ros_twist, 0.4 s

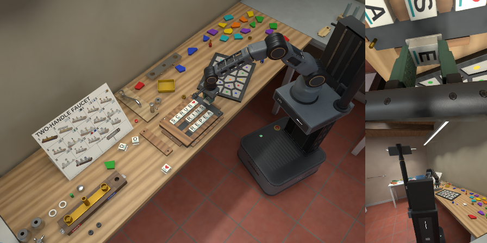R 549 -226 68, 0 0 -100, 32 -95 0, 33. Base. Camera 1183 682 1419, -26 -51 -82, -88 47 -1

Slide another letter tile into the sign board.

twist: {linear: {x: 0.007, y: 0.001, z: -0.009}, angular: {x: 0.01, y: -0.01, z: 0.02}}
gripper: {position: 0.022}
cmd_vel: {linear: {x: 0.000, y: 0.000}, angular: {z: 0.000}}
